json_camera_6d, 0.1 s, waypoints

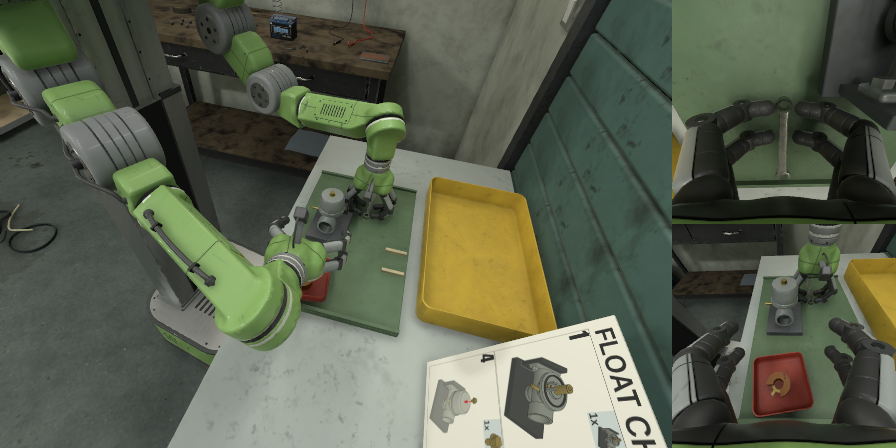R -44 24 601, 18 -29 94, 97 22 -12, 100, tips 19 -58 147, 18 58 146, -18 59 147, -18 -58 147. L 83 -31 839, -7 69 72, -95 -27 16, 19, tips 18 18 131, 18 -17 130, -18 -17 130, -18 17 130. Base. Camera 591, 7 -69 -72
{"right": {"position": [-0.044, 0.024, 0.601], "rotation": [0.173, -0.932, -0.318, 0.968, 0.220, -0.117], "gripper": 0.100, "thumb": [0.019, -0.058, 0.147], "index": [0.018, 0.058, 0.146], "middle": [-0.018, 0.059, 0.147], "ring": [-0.018, -0.058, 0.147]}, "left": {"position": [0.083, -0.031, 0.839], "rotation": [-0.305, 0.677, -0.670, -0.950, -0.266, 0.164], "gripper": 0.019, "thumb": [0.018, 0.018, 0.131], "index": [0.018, -0.017, 0.130], "middle": [-0.018, -0.017, 0.130], "ring": [-0.018, 0.017, 0.130]}, "base": [0.000, 0.000, 0.000]}

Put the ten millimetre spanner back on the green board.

{"right": {"position": [-0.043, 0.024, 0.602], "rotation": [0.177, -0.930, -0.322, 0.966, 0.226, -0.122], "gripper": 0.100, "thumb": [0.019, -0.058, 0.146], "index": [0.018, 0.058, 0.146], "middle": [-0.018, 0.058, 0.147], "ring": [-0.018, -0.058, 0.147]}, "left": {"position": [0.083, -0.034, 0.836], "rotation": [-0.305, 0.677, -0.670, -0.950, -0.266, 0.163], "gripper": 0.019, "thumb": [0.018, 0.018, 0.131], "index": [0.018, -0.017, 0.131], "middle": [-0.018, -0.017, 0.130], "ring": [-0.018, 0.017, 0.130]}, "base": [0.000, 0.000, 0.000]}
